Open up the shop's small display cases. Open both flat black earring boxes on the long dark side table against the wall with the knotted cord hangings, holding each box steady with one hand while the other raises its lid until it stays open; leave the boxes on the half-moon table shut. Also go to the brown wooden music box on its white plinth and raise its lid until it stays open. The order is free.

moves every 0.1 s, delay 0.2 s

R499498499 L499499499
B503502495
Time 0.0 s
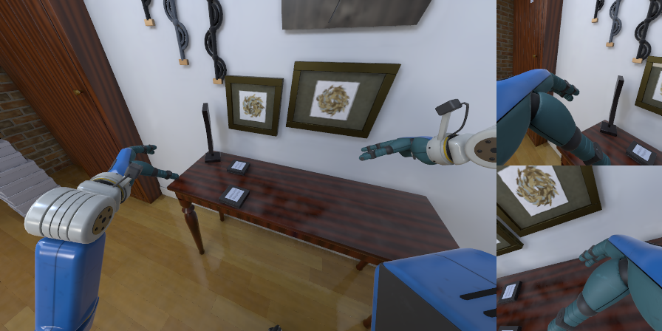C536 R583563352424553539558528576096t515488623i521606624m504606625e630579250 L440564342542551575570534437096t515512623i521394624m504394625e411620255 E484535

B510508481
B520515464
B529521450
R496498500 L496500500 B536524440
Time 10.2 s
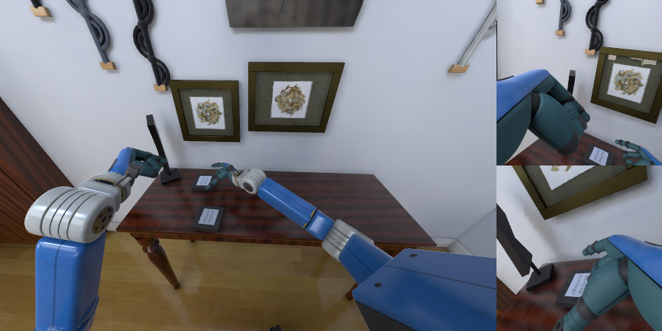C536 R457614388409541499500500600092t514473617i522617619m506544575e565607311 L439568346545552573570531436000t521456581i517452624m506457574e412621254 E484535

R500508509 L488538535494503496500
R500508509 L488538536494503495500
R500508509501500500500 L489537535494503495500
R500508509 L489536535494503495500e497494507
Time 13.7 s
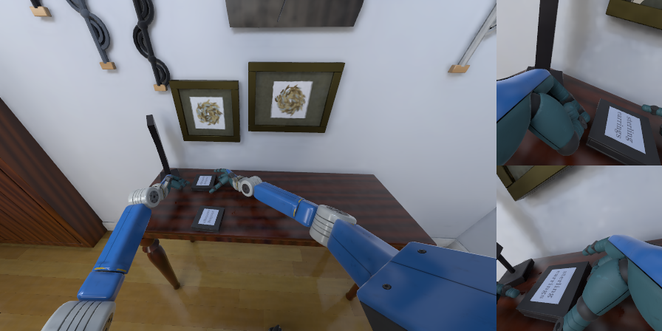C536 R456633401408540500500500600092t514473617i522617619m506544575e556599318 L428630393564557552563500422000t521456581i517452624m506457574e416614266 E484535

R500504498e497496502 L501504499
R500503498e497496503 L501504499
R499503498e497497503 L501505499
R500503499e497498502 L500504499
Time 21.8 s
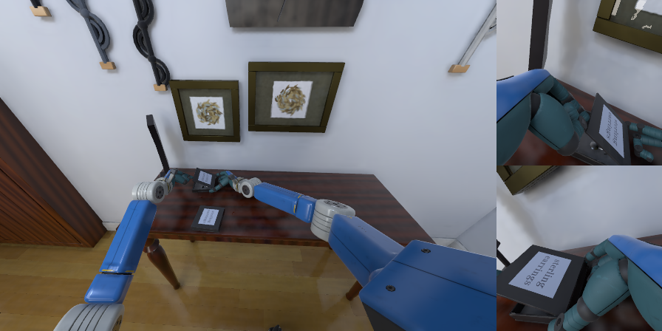C536 R456635401409541499499500600069t516488622i516600625m506544574e556596320 L437616391561557555566500425000t521456581i517450625m506457574e419615267 E484535

L524485499500500500500e504496507
Ri500490502 L525489500i500502499e502495507
Rt499505501 L524493500i500502499e503495506
L523495499e503496506
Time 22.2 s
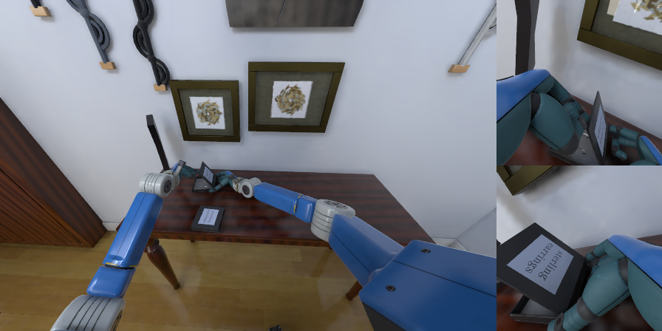C536 R456635401409541499499500600069t516488622i516600625m506544574e556596320 L445610391561557555566500425000t521456581i517451625m506457574e420613269 E484535

L519497499i500502499e501496505
L515499499i500501500e500497504
L509500499
L505499499i500501500
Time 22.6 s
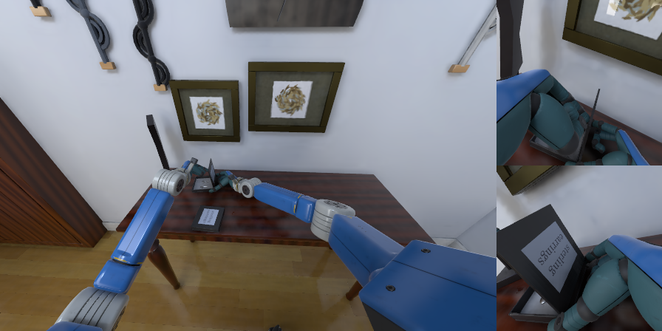C536 R456635401409541499499500600069t516488622i516600625m506544574e556596320 L455609392561557555567500425000t521456581i517453624m506457574e421612271 E484535

L503499499i499500500
Rt498504500
hold
Ri500490502
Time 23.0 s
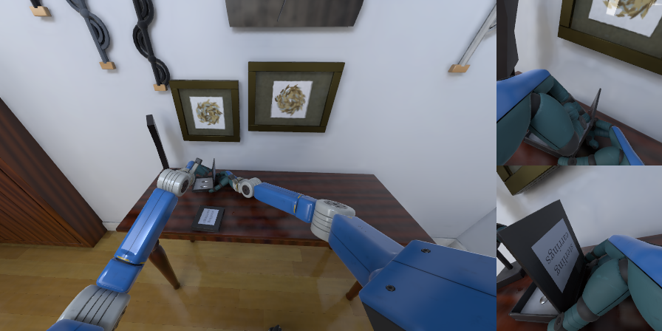C536 R456635401409541499499500600069t516488622i515600625m506544574e556596320 L456609392561557555566500425000t521456581i517453624m506457574e421612271 E484535

Li500499500
hold
hold
hold
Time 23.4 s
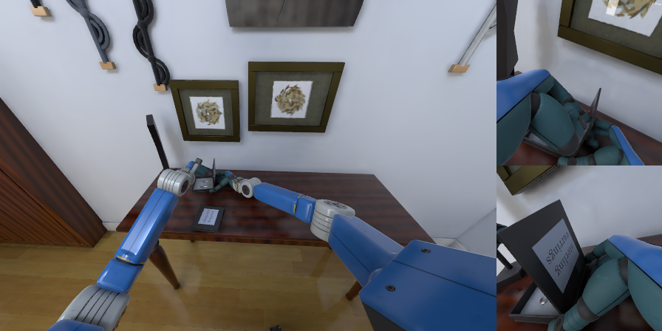C536 R456635401409541499499500600069t515488622i515600625m506544574e556596320 L456609392561557555566500425000t521456581i518454624m506457574e421612271 E484535

Li500498501
hold
hold
hold
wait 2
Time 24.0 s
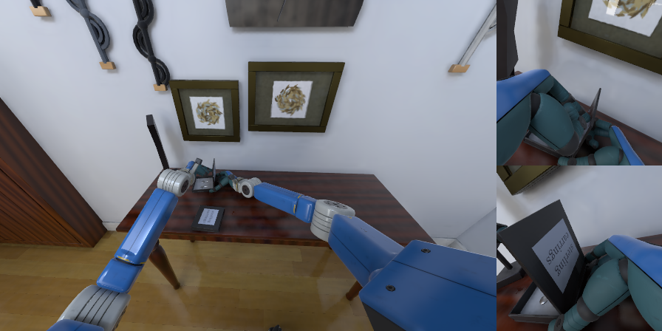C536 R456635401409541499499500600069t515488622i515600625m506544574e556596320 L456609392561557555566500425000t521456581i518452625m506457574e421612271 E484535

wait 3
Rt500502502i500495502
Rt509484494i500520492
Rt517483493i501520492
Rt514485492i501516493
Rt501492496i504507496
Rt492497499i505501500
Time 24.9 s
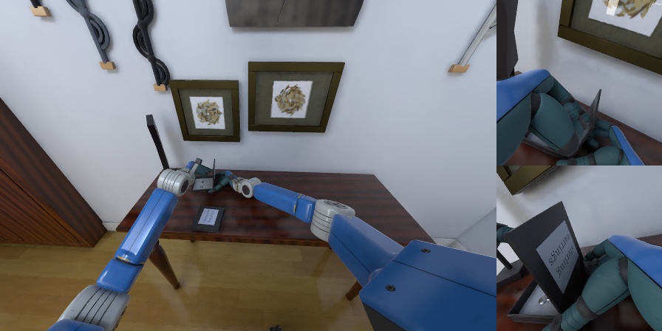C536 R456635401409541499499500600092t527473617i516617619m506544574e556596320 L456609392561557555566500425000t521456581i518452625m506457574e421612271 E484535

Rt492501501i505499501
Rt494499500i503499501
hold
hold
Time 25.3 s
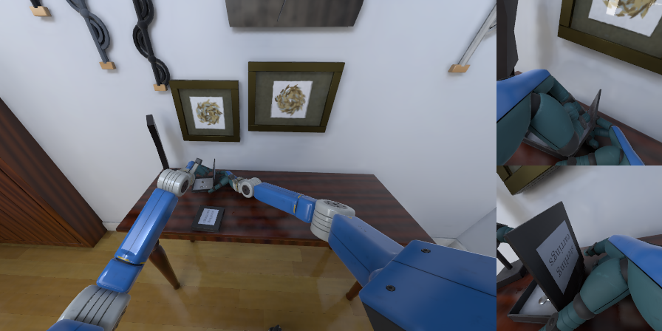C536 R456635401409541499499500600092t523474617i521618619m506544574e556596320 L456609392561557555566500425000t521456581i518452625m506457574e421612271 E484535

Ri501500500
R502497498t500497498 L499498499
R511491497500498500500e512497500 L491497499
R520482496500497501500e523495500 L481497498
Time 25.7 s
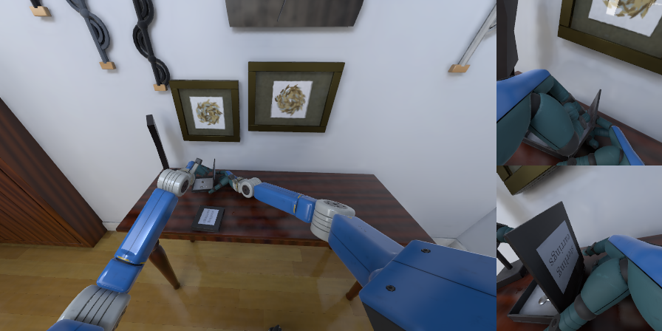C536 R457634401409541499499500600092t521473617i522617619m506544574e557596320 L456609392561557554566500425000t521456581i518452625m506457574e421612271 E484535

R520467496500497501500e526493500 L473497495
R514454496e523491500 L471497490
R507447496 L476498484500503500500
R502449493500501500500 L485500480500507500500
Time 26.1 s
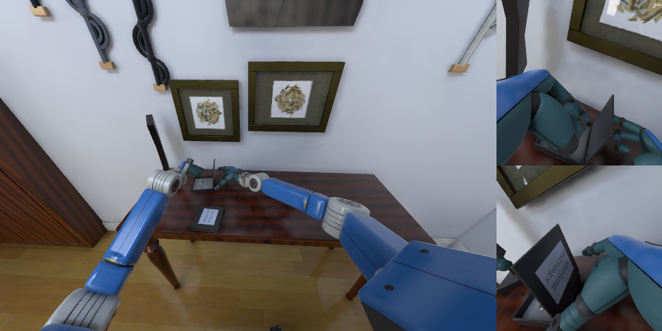C536 R464620401408540496496500600092t521473616i522617619m506544574e567593320 L445609389562557554566500425000t521456581i518452625m506457574e415612268 E484535

R502453483 L490501479500510500500
R504459473500502500500 L493501479500511500500
R506471461500502500500 L496502477500512500500
R507484454500502500500 L497502475500512500500
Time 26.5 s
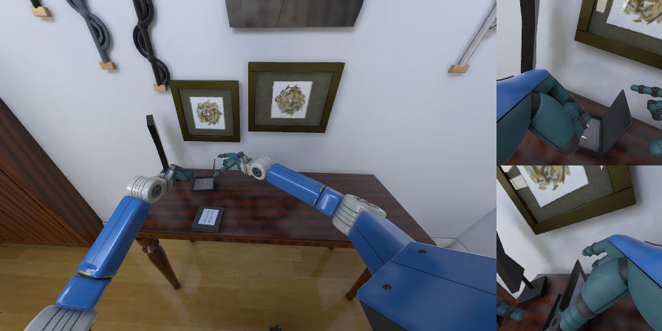C536 R466601393409540499498500600092t521473616i522617619m506544574e574593318 L441610380569557545554500416000t521456581i518452625m506457574e406612261 E484535

R508493450500503500500 L498503473500512500500
R508497449500503500500 L498503472500512500500
R507499449500502501500e515521475 L498503472500512500500
R507501448500502501500 L499503474500513500500
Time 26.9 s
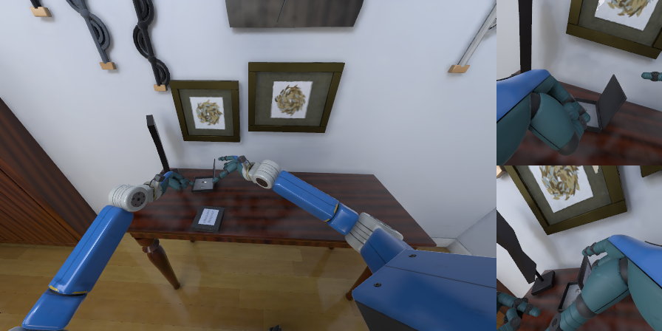C536 R470599372409541503503500600092t521473616i522617619m506544574e582604308 L441612368575558532539500408000t521456581i518452625m506457574e399612253 E484535

R508507450500502500500 L499504477500513500500
R507515454500502500500 L499504479500512500500
R505528464500502500500 L499507479500510500500
R503539476e504521466 L499510480500508500500
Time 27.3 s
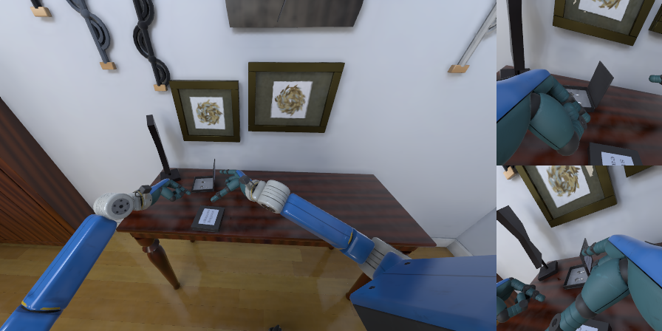C536 R473602354409540506507500600092t521473616i522617619m506544574e587614294 L441614359579558519523501403000t521456581i518452625m506457574e393611247 E484535

R501546487500500500500e502516471 L500519484499505499500
R500548495500500500500e498514475 L500526489
R500538499500501500500e496511482 L500524494500501500500
R500526499 L501517497
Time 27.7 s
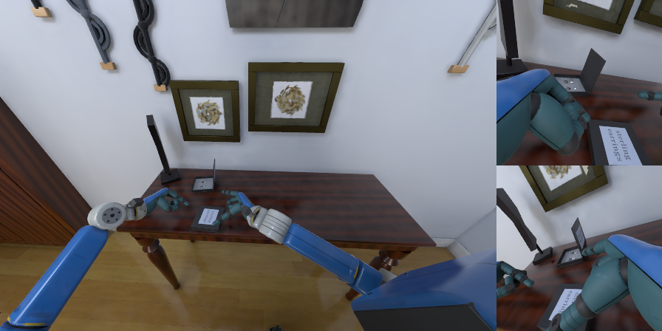C536 R474621348409540508508500600092t521473616i522617619m506544574e587622281 L441622352581557513516500401000t521456581i518452625m506457574e393614241 E484535

R500512499 L501508499
hold
R500499500
hold
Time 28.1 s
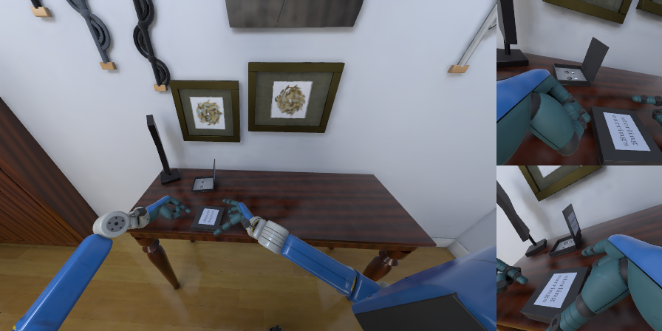C536 R474629348409540508509500600092t521473616i522617619m506544574e586624278 L441627351581557513515500401000t521456581i518452625m506457574e394615240 E484535

hold
R499501500 L502500499
R498503501 L503503499
R497506501 L505506499
R497507501 L505507499
R498508501 L505507499
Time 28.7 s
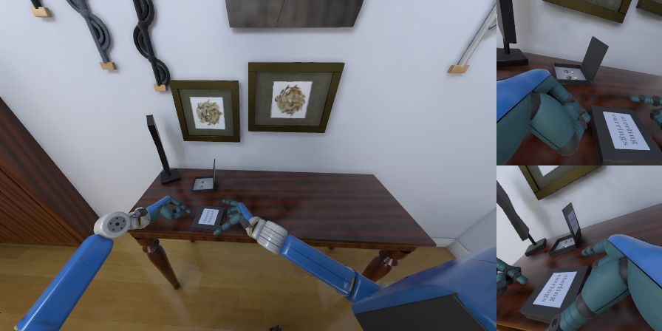C536 R473630348409540508509500600092t521473616i522617619m506544574e585624278 L442628351581557513515500401000t521456581i518452625m506457574e395616240 E484535

R498508500 L505507499
R499506499 L505505499
R500504500 L503503499
hold
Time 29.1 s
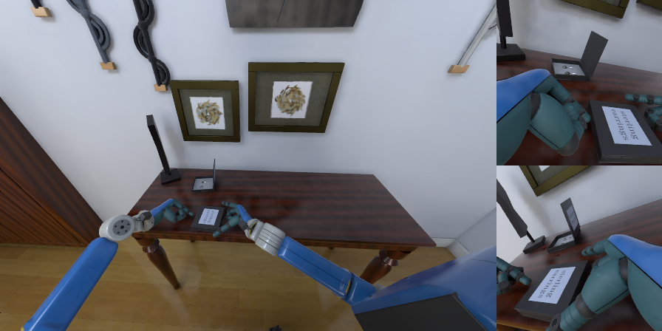C536 R472634348409540508509500600092t521473616i522617619m506544574e584626276 L444632351581557513515500401000t521456581i518452625m506457574e397617239 E484535

R500499499
hold
hold
Rt495515506i493489504 L503499499500499500500
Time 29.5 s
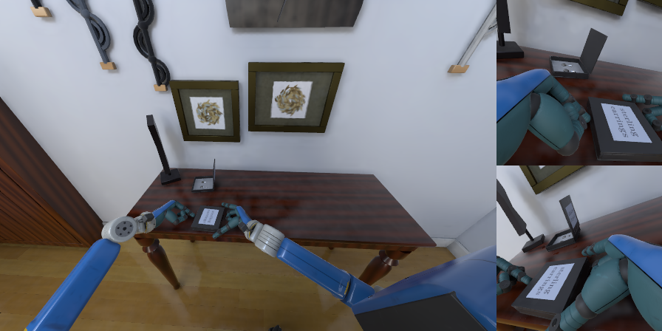C536 R472635348409540508509500600092t521473616i522617619m506544574e584626276 L444632351581557513515500401000t521456581i518452625m506457574e397618239 E484535

L506499499
R501499500501500499500i496492503 L505498499
Rt498506503i498498501
R500499499500500500500t498507503
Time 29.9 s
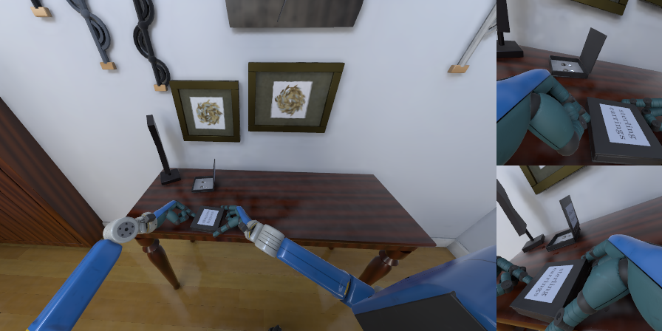C536 R472635349409541508509499600077t516482620i516606624m506544574e584626276 L445632351581557513516500401000t521456581i518452625m506457574e397618239 E484535

Rt498508503i498499500 Li499500500
Rt499508502 Li499501500
Rt499508502
Ri499498501
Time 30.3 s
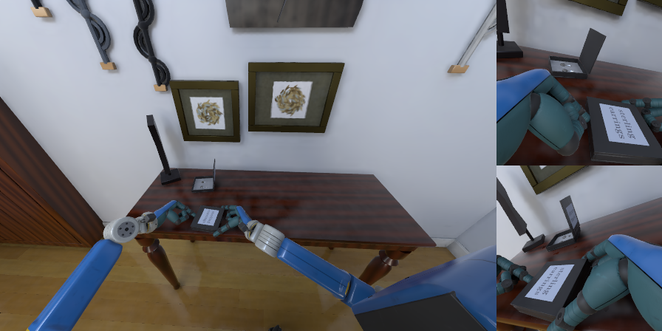C536 R472635348409541508509500600075t515485622i515607623m506544574e584626276 L445632351581557513516500401000t521456581i517451625m506457574e397618239 E484535

Rt500508503 Li500502499
Rt500509502i500496501
Rt500507502 Li500503499
Rt499505502i500495502 Li500504499
Rt499503501 Li501505499
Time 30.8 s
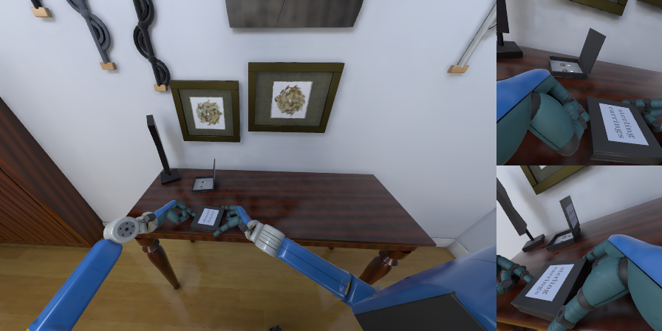C536 R472635349409541508509500600075t515485620i515607623m506544574e584626276 L445632351581557513516500401000t521456581i517451625m506457574e397618239 E484535

Rt499501500 Li500503499
Rt499500500i500497501
hold
L501499499500501500500
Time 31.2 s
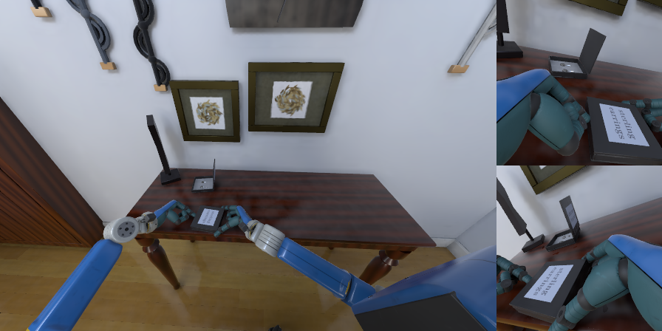C536 R472635349409541508509500600077t514482619i515605624m506544574e584626276 L445632351581557513516500401000t521456581i517453624m506457574e397618239 E484535

Rt500502501i500498501 L501498500500503500500
L501496501500506500500i500501500
Ri500499500 L502494500
L502491499
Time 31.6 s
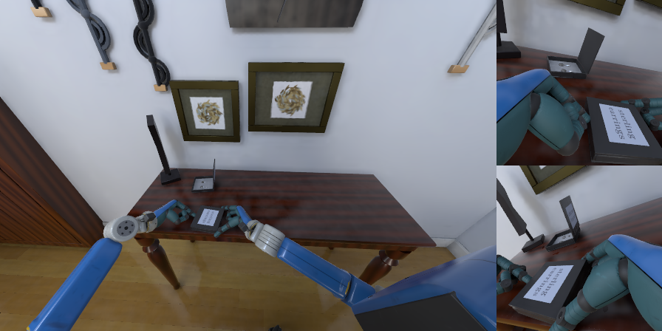C536 R472635349409541508509500600077t514482619i515604624m506544574e584626276 L445632351582557509511500401000t521456581i517453624m506457574e397617241 E484535

L502489499
Rt501503502i501501500 L502489499i500499500
L502493499
Ri501502499
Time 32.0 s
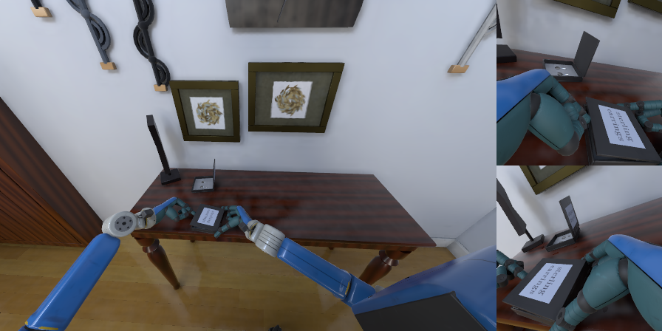C536 R472635349409541508509500600078t514481619i515603625m506544574e584626276 L446628351582557509510500401000t521456581i518454624m506457574e396616242 E484535

Li499498501
hold
Rt500503501i499502499 L501498499
L502493499501500500500i499497501
L504487499i499497501
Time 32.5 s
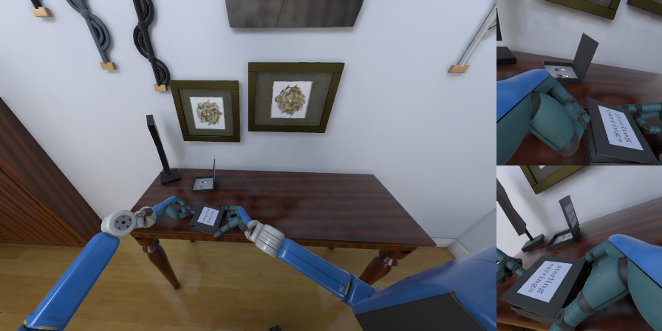C536 R472635349409541508509500600079t515480619i515604624m506544574e584626276 L446627351582557509510500401000t521456581i517453624m506457574e396616242 E484535

Ri500503499 L507481499
L510478498
L514476497e496494506
L517477496e497494507
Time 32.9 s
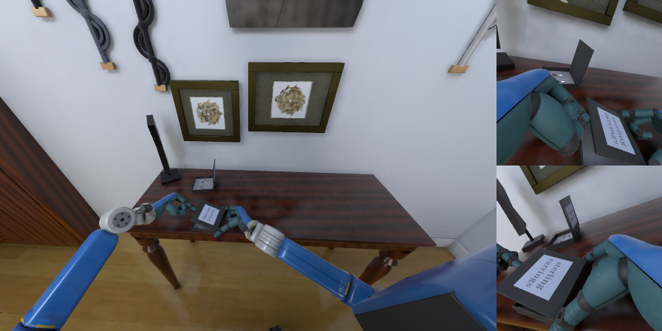C536 R472635348409541508509500600079t515482619i515606623m506544574e584626276 L448621351582557509511501401000t521456581i517451625m506457574e395615243 E484535

L519480496
L521483496
Ri500499501 L523486496i500501500
L525488495
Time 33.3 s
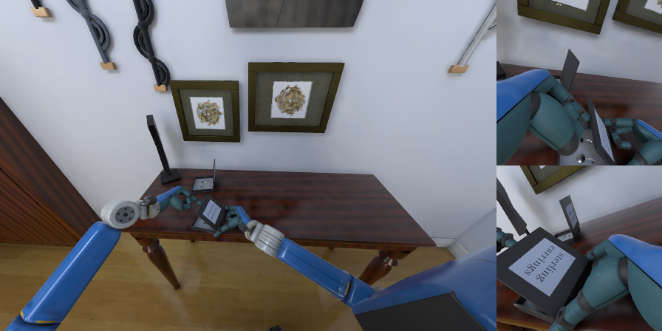C536 R472635348409541508509500600078t514483620i515607623m506544574e584626276 L456613349582557509511501401000t521456581i517451625m506457574e394613246 E484535

L525492495
L523495495i500501500
L519498496
L514499497
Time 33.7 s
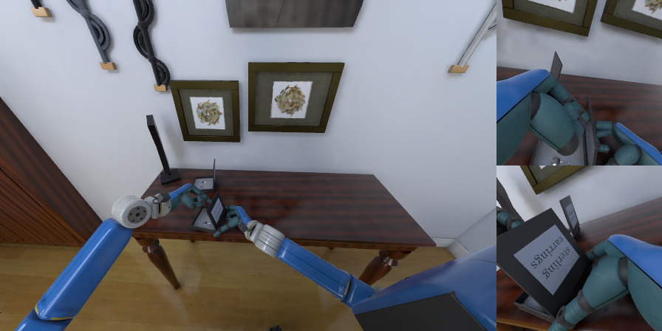C536 R472635349409541508509500600077t514483620i515606623m506544574e584626276 L467609348582557509511501401000t521456581i517452625m506457574e398614249 E484535

L509500498
L506499498
Rt501501500
hold
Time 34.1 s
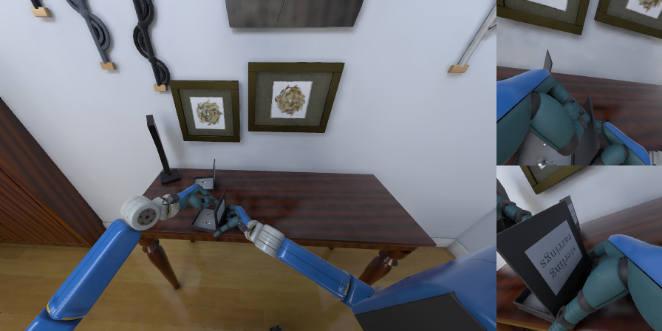C536 R472635348409541508509500600077t514483620i515606623m506544574e584626276 L471609347582557509510501401000t521456581i517453624m506457574e400616249 E484535

hold
hold
hold
hold
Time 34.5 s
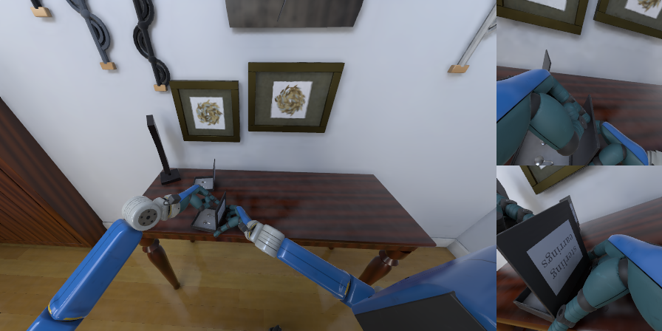C536 R472635348409541508509500600076t515484620i515606623m506544574e584626276 L471609347582557509510501401000t521456581i517453624m506457574e400616249 E484535

L500500499
hold
hold
L500498500
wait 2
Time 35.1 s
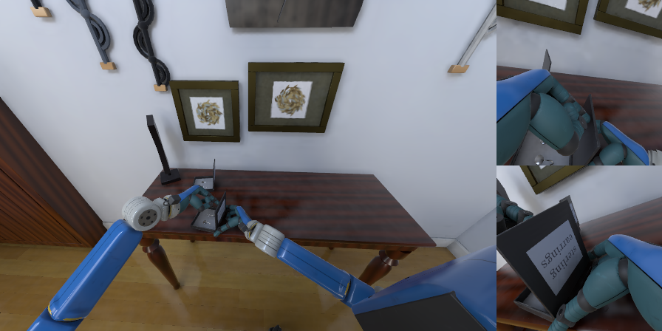C536 R472635348409541508509500600076t515484620i515606623m506544574e584626276 L471610347582557509510501401000t521456581i517453624m506457574e400616249 E484535

Rt501502503
Rt500503503
hold
Rt500502501
hold
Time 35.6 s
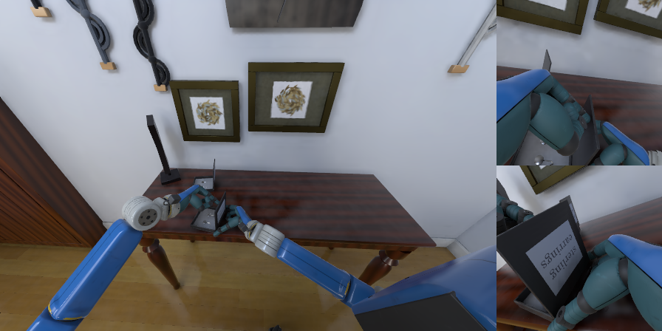C536 R472635348409541508509500600073t515487623i515606623m506544574e584626276 L471610347582557509510501401000t521456581i517453624m506457574e400616249 E484535

Ri500499501
Rt501502501
hold
L500499499
Rt500501500
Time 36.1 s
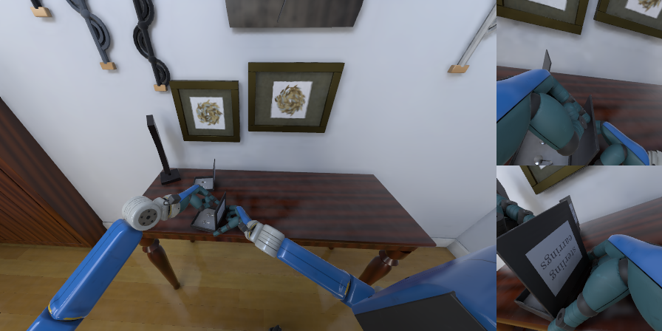C536 R472635349409541508509500600071t515488623i515605624m506544574e584626276 L471610347582557509510501401000t521456581i517453624m506457574e400616249 E484535

Rt505493498i501512495
Rt505484493i501511495
Ri502512495
Ri503507497
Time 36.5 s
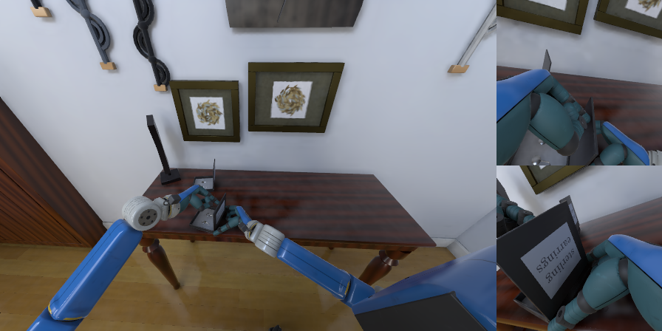C536 R472635348409541508509500600077t518485622i516610622m506544574e584626276 L471610347582557509510501401000t521456581i517453624m506457574e400616249 E484535

Ri504505498
Rt500499500i504502500
Ri503500500
Ri502500500
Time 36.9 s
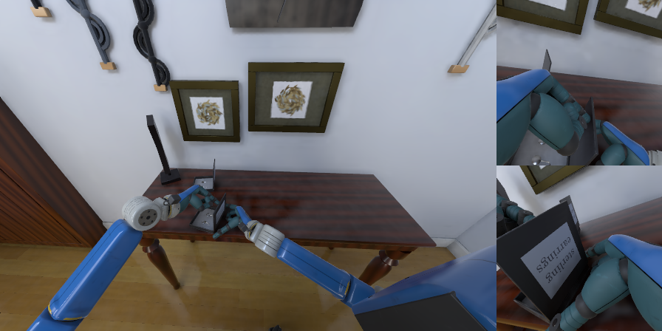C536 R472635349409541508509500600093t520473617i520617619m506544574e584626276 L471610347582557509510501401000t521456581i517453624m506457574e400616249 E484535

hold
Ri501500500
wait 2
R509493496500501500500 L487491501
R518485493500503500500 L474484502
R520473492500503500500 L467480498500498500500
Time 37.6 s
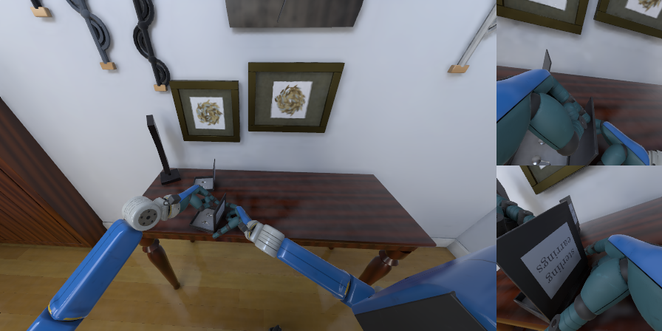C536 R473634348409541509509500600091t520475618i522617619m506544574e585626275 L469609347582557509511501401000t521456581i517453624m506457574e399615249 E484535

R517464494500503500500e516491503 L466481494500494500500
R512459496e513488512 L471485491500489500500
R508457498e510487517 L479490490500484500500
R508456498e509485519 L483491490500482500500
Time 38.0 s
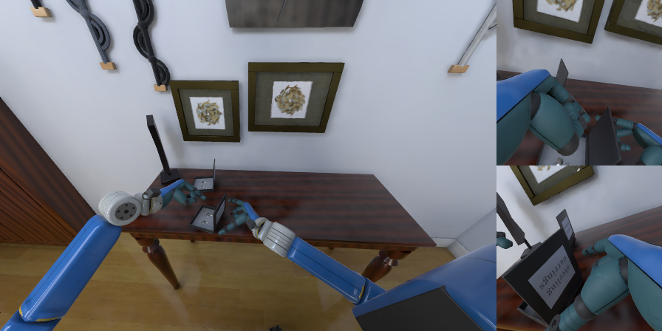C536 R481620346410541513514500599091t520474618i522617619m506544574e591622276 L455601346580557516519501402000t521456581i517453624m506457574e392612245 E484535

R509458499e509484519 L482490489500482499500
R513460502500501500500e509484518 L481490488500481499500
R516466504500504499500e509485515 L480490487500481500500
R518473504499508497500e504490512 L480489487500482500500
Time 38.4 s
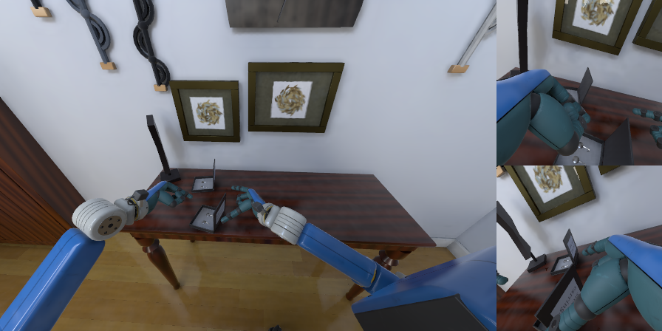C536 R485603346410541513514500599091t520474617i522617619m506544574e595615284 L447598342573556538546500411000t521456581i517453624m506457574e393615237 E484535

R519478504498511496500 L480489487500482500500
R521483505498513495500 L480489487500482500500
R523485506498514495500 L480489487499482500500
R525487507498514495500 L479489487499481500500
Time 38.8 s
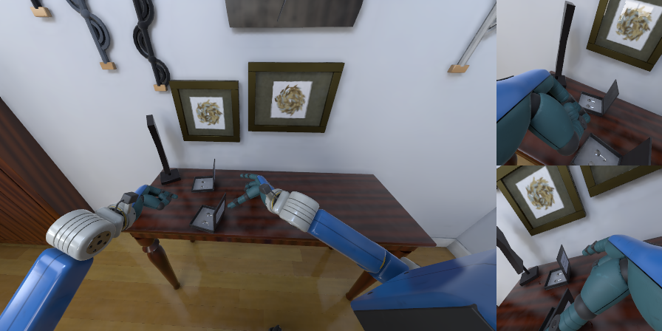C536 R493593349415546525529501596092t520474617i522617619m506544574e596612288 L437594337561556556568500427000t521456581i517453624m506457574e395618233 E484535

R525489508498513495500 L480489488500481501500
R526490508498513495500e501491510 L480489488500482501500e502500504
R525490508499513495500e501490511 L481490488500483500500e500498505
R520491506499511496500e500492510 L485492490500486500500
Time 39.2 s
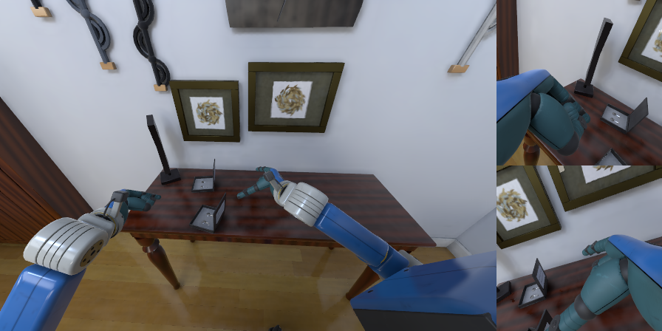C536 R505589353425553540548501588092t520474617i522617619m506544574e595610292 L428589333543557571586500448000t521456581i517453624m506457574e397619233 E484535

R514494504499508497500 L490494493500490500500
R507496502 L495496496500495500500
L499497498500498500500
L500498499
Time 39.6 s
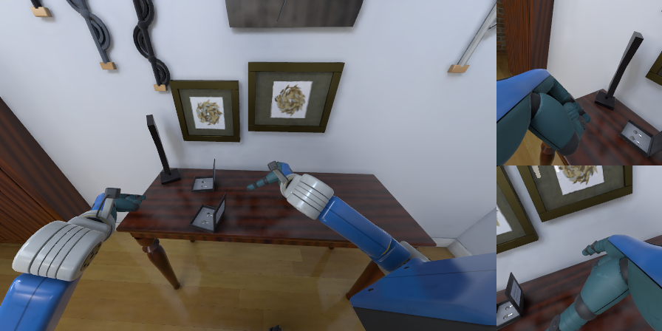C536 R511587356433557548558500582092t520474617i522617619m506544574e596607295 L422587330531557576593500462000t521456581i517453624m506457574e397619235 E484535

R500499499
hold
hold
Le508505501
Le522514504
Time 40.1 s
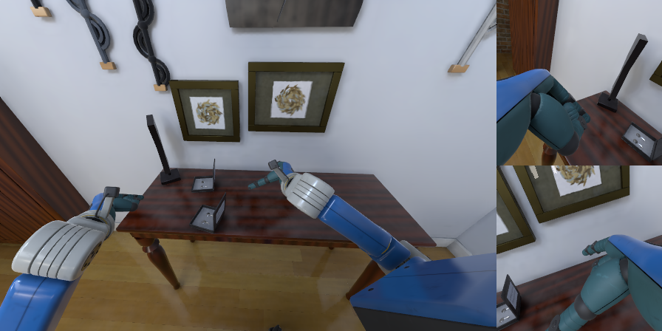C536 R512587356433557548558500582092t520474617i522617619m506544574e596607295 L422587330531557576593500463000t521456581i517453624m506457574e397619235 E484535

Le533519506
Le537519507
Le538516506
Le539514507
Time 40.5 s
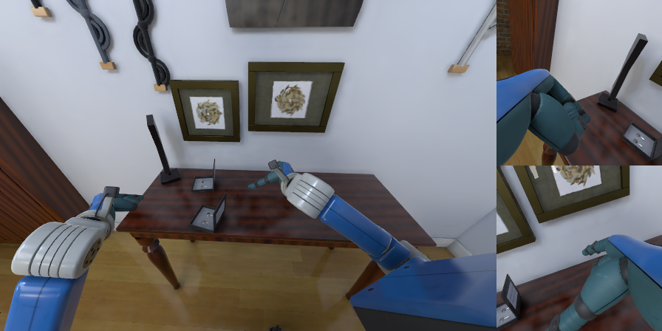C536 R512587356433557548558500582092t520474617i522617619m506544574e596607295 L422587330531557576593499463000t521456581i517453624m506457574e409626237 E484535

Le540512508
Le533508506
hold
hold
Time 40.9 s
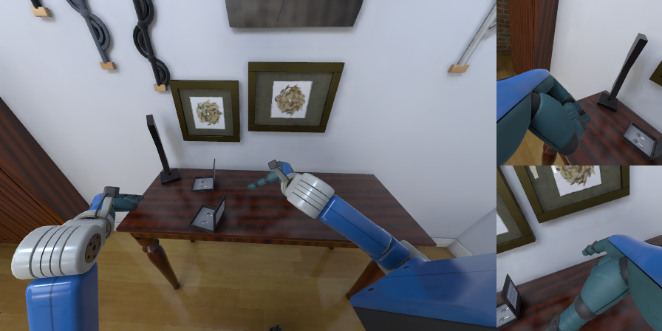C536 R511587356433557548558500582092t520474617i522617619m506544574e595607294 L422587330531557576593499463000t521456581i517453624m506457574e425631240 E484535

hold
hold
Re488513496
Re475526491
Re468531488
